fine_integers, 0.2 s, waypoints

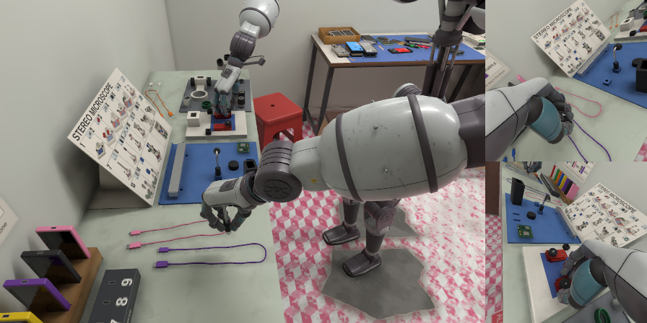R 603 -326 859, 1 -1 -100, 87 49 0, 31, tips 21 32 153, 34 83 154, 9 84 154. L 778 271 913, 0 0 -100, -78 63 0, 5, tips 21 -44 152, 34 -67 154, 8 -71 153. Base. Camera 881 694 1478, -24 -72 -65, -95 32 -1
60299,-32642,85939,15811,27040,-91,3084,2112,3247,15322,3363,8326,15423,881,8417,15431,77799,27074,91273,-13566,28332,-37,460,2144,-4401,15196,3387,-6726,15390,836,-7077,15339,0,0,0

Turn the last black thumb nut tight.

60382,-32653,85930,8715,30197,-21,3085,2095,3211,15320,3363,8331,15421,931,8470,15447,77805,27035,91270,-13562,28333,-39,0,2532,-6709,14296,3081,-5421,14817,833,-5817,14760,-5,17,2
